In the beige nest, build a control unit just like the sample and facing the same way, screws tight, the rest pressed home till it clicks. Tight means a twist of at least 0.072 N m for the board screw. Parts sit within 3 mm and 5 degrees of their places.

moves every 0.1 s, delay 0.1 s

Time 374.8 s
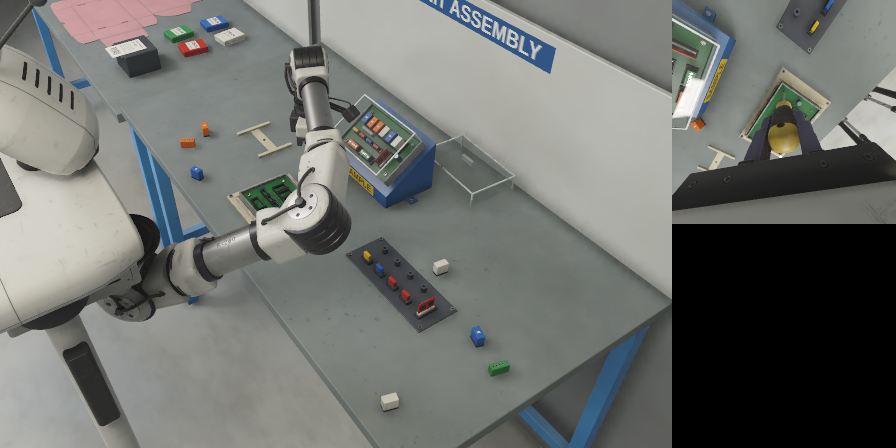C543 R485714531502600500477500403031e489674442

R499492500500445500500
R500497500500441500500
R500500500499440500500
R500500500499440500500e502505500
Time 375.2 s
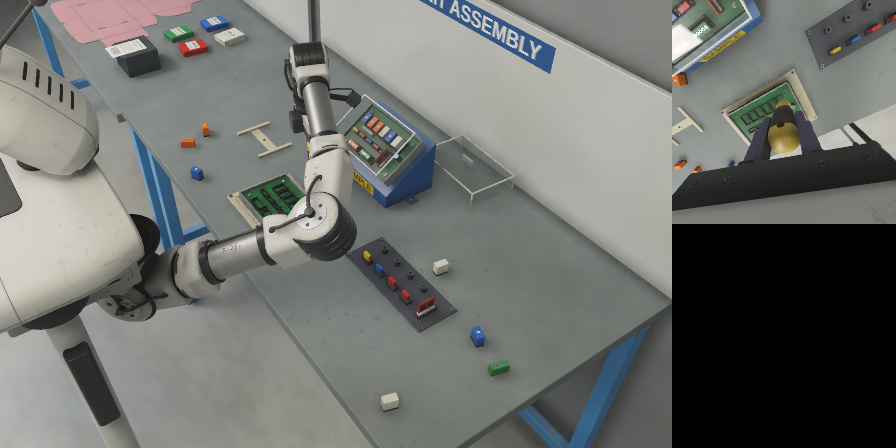C543 R485712530501600501541500409031e492680444

R500499499499440500500e500500499
R500499499500440500500e499498497
R500500500500440500500e500500499
R501500499499440500500e499497498
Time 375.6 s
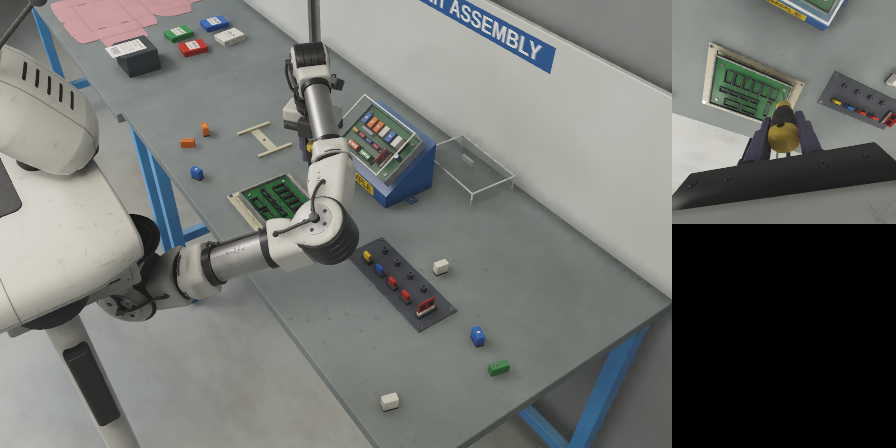C543 R485712530501600502597500475031e492682444

R500500500499440500500e501502501
R501500500500440500500e500500500
R501500500500439500500e501503501
R501500500499440500500e500500501
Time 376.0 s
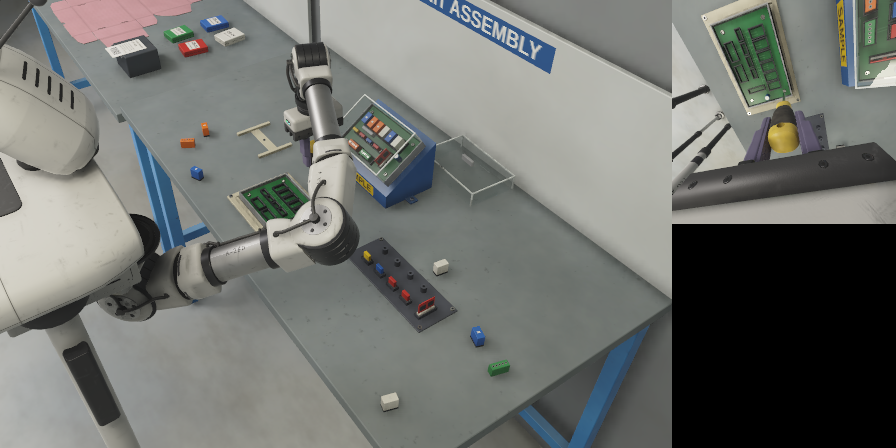C543 R485712530500600501580499560031e493682444

R500501500499440500500e499497501
R500501500499440500500e499498501
R500501500499440500500e500500501
R500502501499439500500e501502502
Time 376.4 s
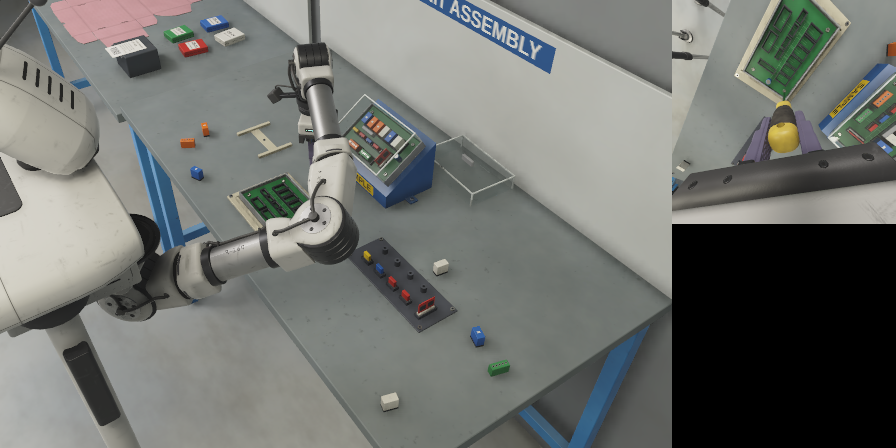C543 R486712530499600500503500600031e492682444

R500502501499439500500e501502501
R500503501500440500500e500501501
R500504500500440500500
R500505500499444500500
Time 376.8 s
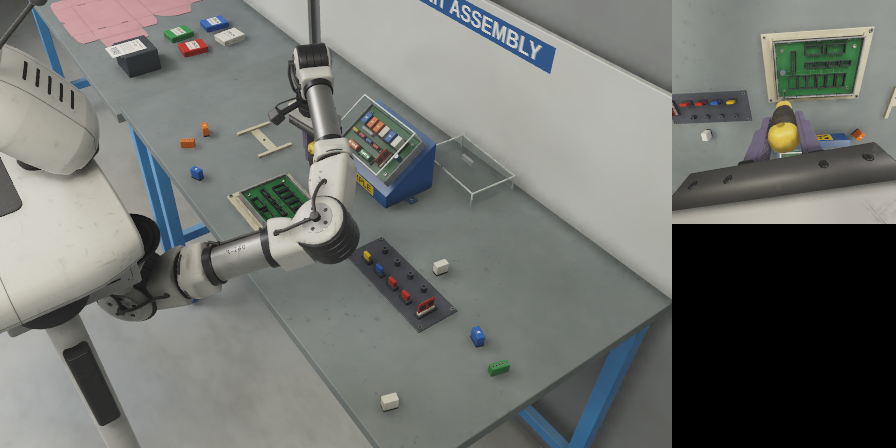C543 R486713531500600500424500565031e493683445

R500504501499465500500
R500503501500487500500
hold
hold
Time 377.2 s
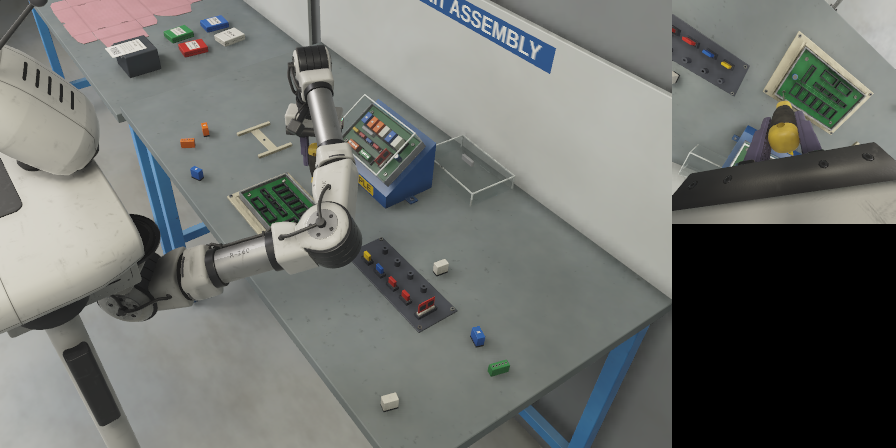C543 R485714530500600499401500516031e494687446

R501503500501526500500
R501503500501551500500e495484492
R500503500501560500500
R500503500500561500500
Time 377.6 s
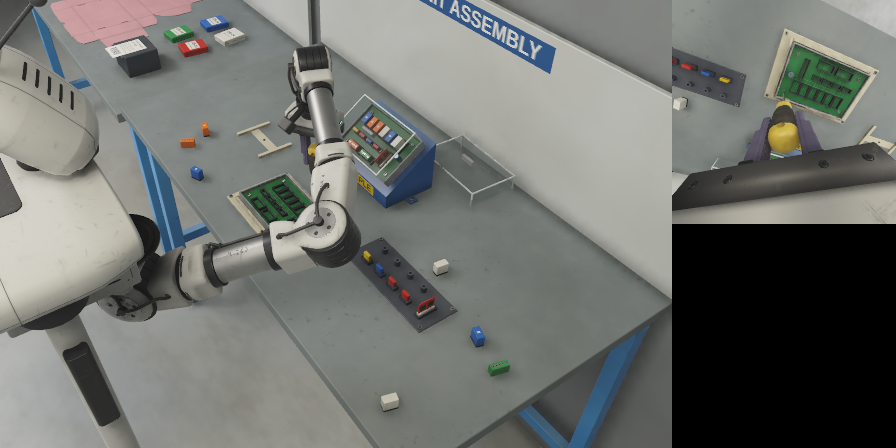C543 R486714530500600500413500549031e493684445

R500503500500562500500
R501503499500562500500e490478491
R500503499501562500500e494488494
R500503499500562500500e497494496
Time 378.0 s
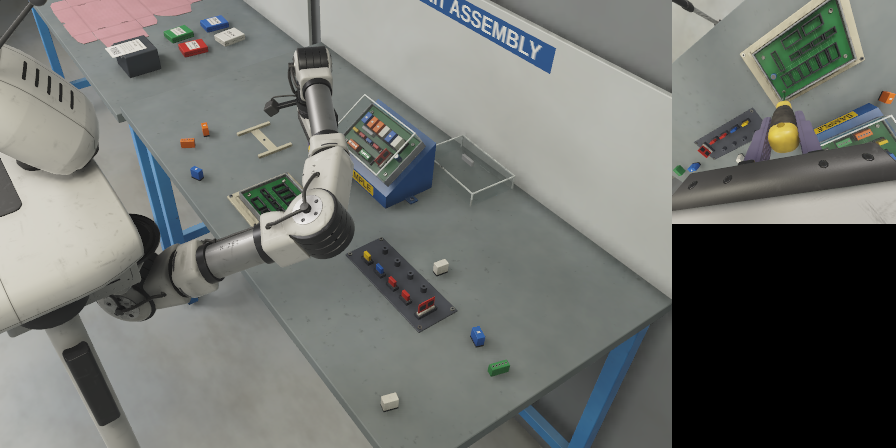C543 R485714530499600500484499599031e490675442

R500503500500561500500e500501499
R500503499500561500500e500501498
R500503499500562500500e500500499
R500503499500562501500e503505500
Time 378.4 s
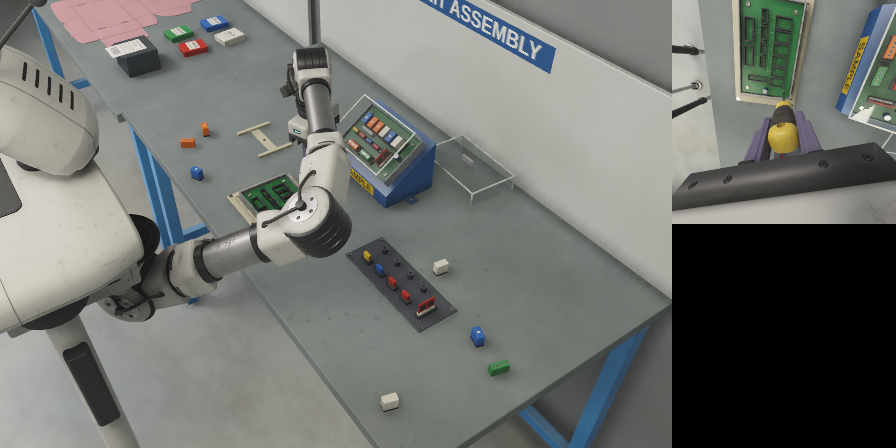C543 R485714530500600502567499575031e489674441

R499503500500562501500e501502500
R499503500500562501500e501502501
R499503500500561501500e501502500
R499503500500561501500e500500500
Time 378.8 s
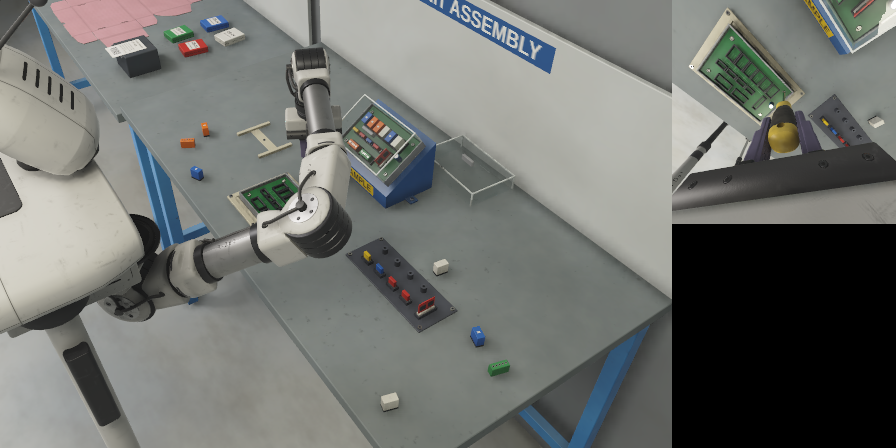C543 R485714530501600502600499494031e489675441

R499503500500562501500e501502501
R499503500500562501500e500499501
R500503500500562501500e500500501
R500503500501562501500e499498500
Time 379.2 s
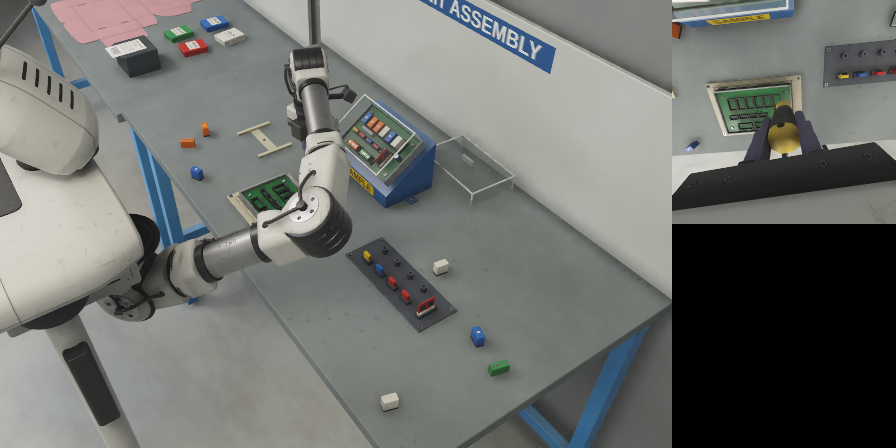C543 R485714530502600501557500418031e489674441

R500503501501561501500e501503502
R500502501500553501500
R500497501500512501500e502503502
R499492500500467501500
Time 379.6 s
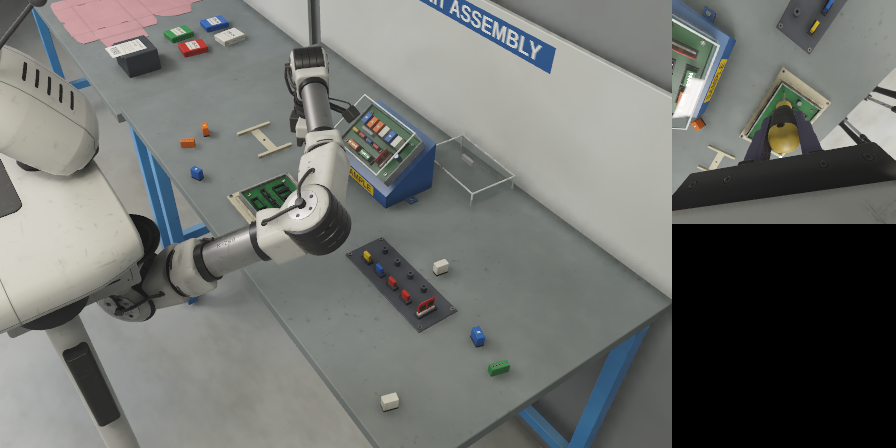C543 R485714531502600500476500403031e489673442

R499493500500445501500
R500497499500441500500e505513503
R500499499500440499500
R500499499499440499500e505513503
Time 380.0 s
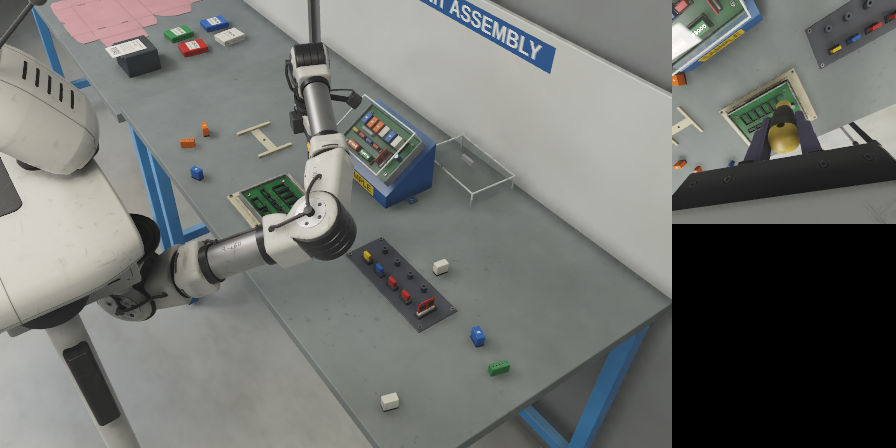C543 R485712530501600501541501409031e491679443

R500500500499440500500e503506502
R500500500499440500500e501502500
R500500500500440500500e500500499
R501500500499440500500e499497498
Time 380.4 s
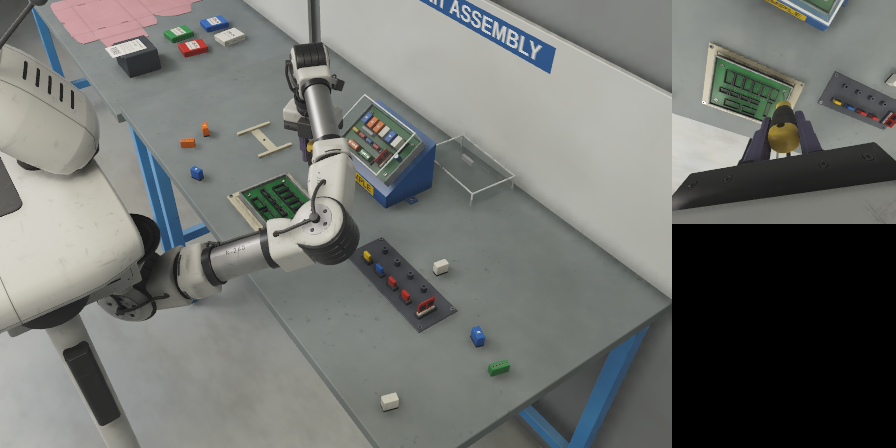C543 R485712530501600501597499475031e493682444

R501500499499440500500e500499500
R500500500499440500500e500500500
R500500500500439500500e500501501
R501500500499439501500e500500501
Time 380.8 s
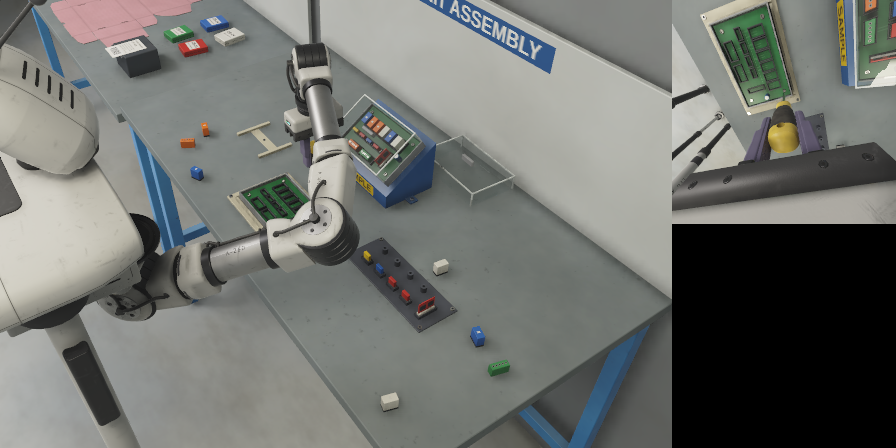C543 R485712530500600501580499560031e493682444

R501500500499440500500e500500502
R500501501499440500500e499497500
R500502501500440500500e501502502
R500502500500440500500e500500500
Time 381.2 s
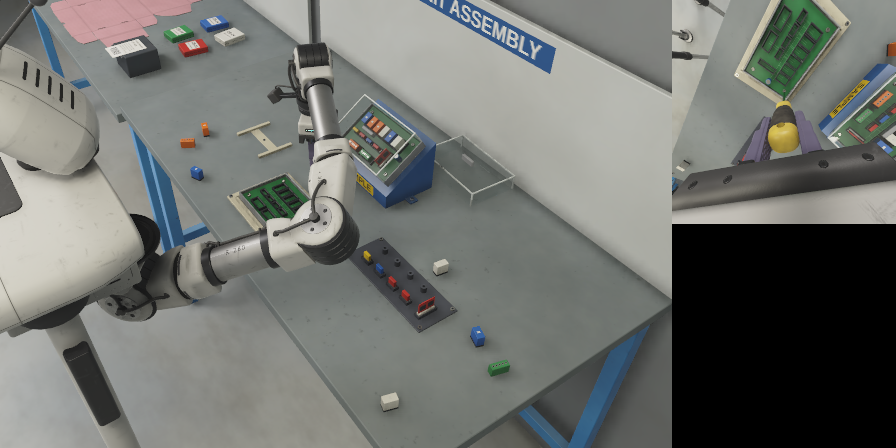C543 R486712530499600500503500600031e492682444

R500502500499440500500e500501502
R500502500499440500500e499498501
R500504501499439500500e501503502
R500506500500444500500e504512503
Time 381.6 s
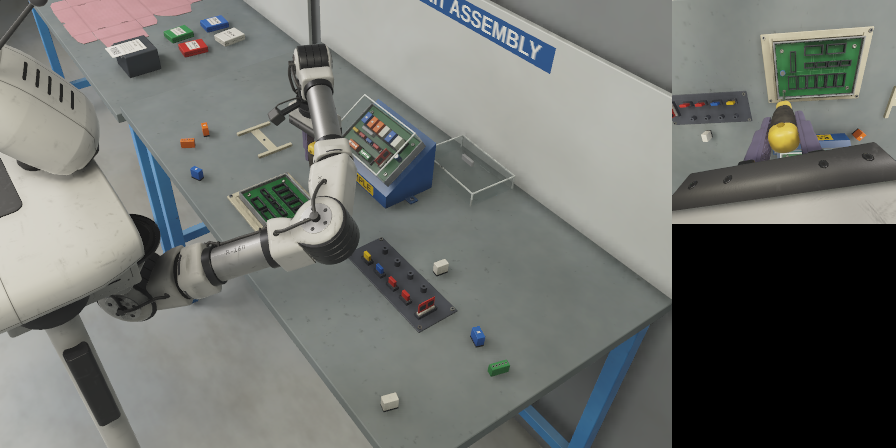C543 R486713530499600500424500565031e493682444

R500504500500465500500
R500503501500487500500
hold
hold
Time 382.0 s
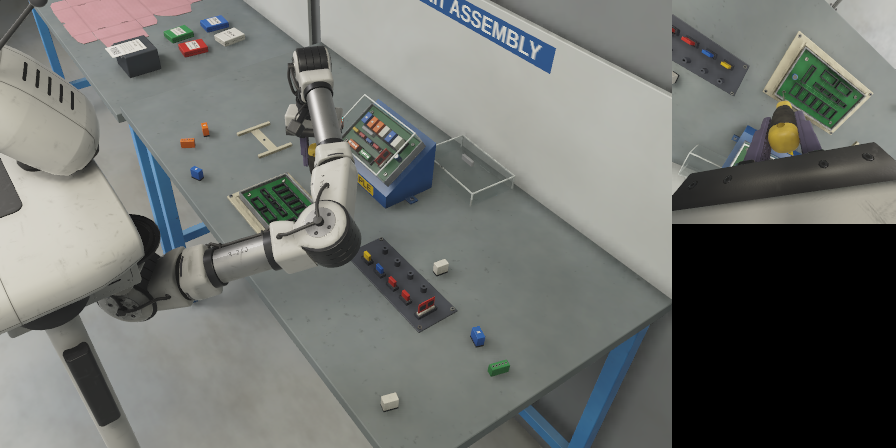C543 R485714530500600499401500516031e494685446

R501503500501525500500
R501503500501550500500
R500503500501561500500
R500503500500560500500
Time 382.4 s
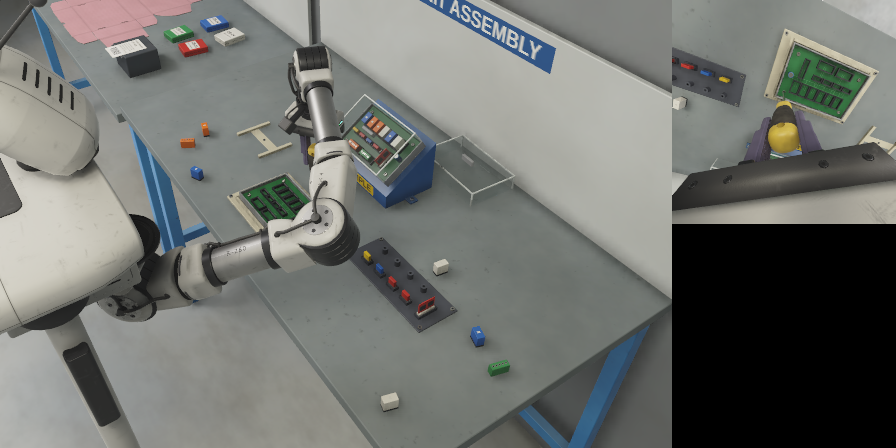C543 R486714530500600500413500549031e493683444

R500503500500553500500e492481493
R501503499500546500500
R500503499500542500500e496491495
R500503499500541500500e500500499
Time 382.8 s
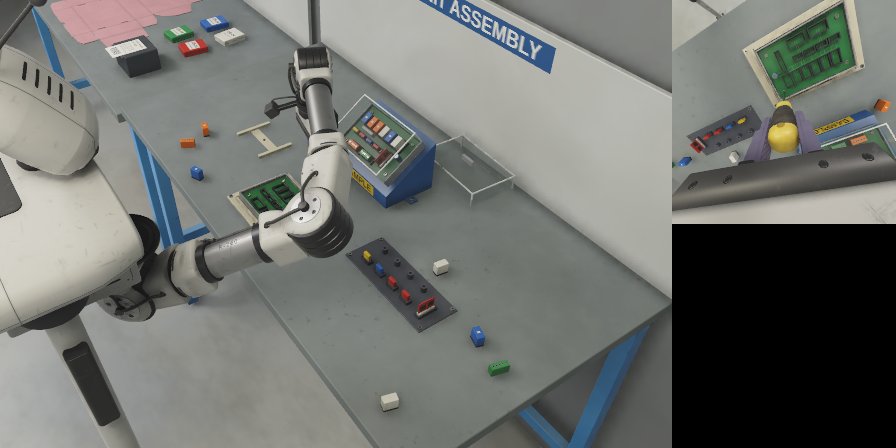C543 R485714530499600500472499596031e490675442

R500503500500541500500
R500503499500541500500e502504500
R500503499500541500500
R500503499500541501500e499498499
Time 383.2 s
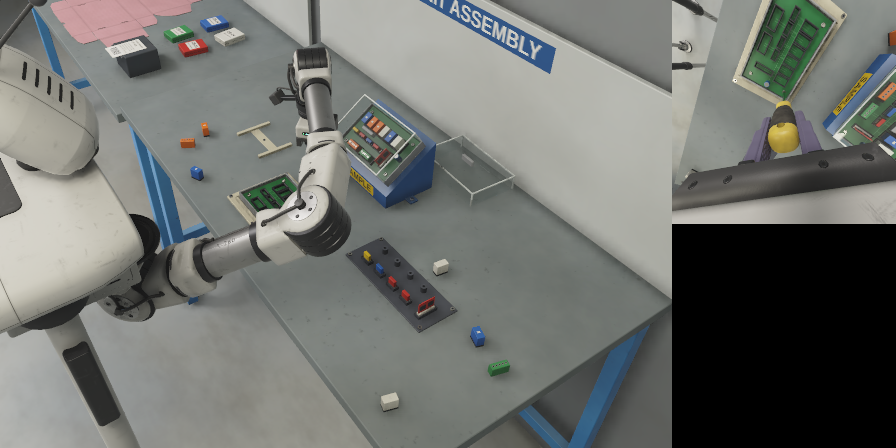C543 R485714530500600501530499595031e489675441

R500503499500541501500e501503500
R500503500499541500500
R500503500499541501500e502504501
R500503499500541501500e503505500
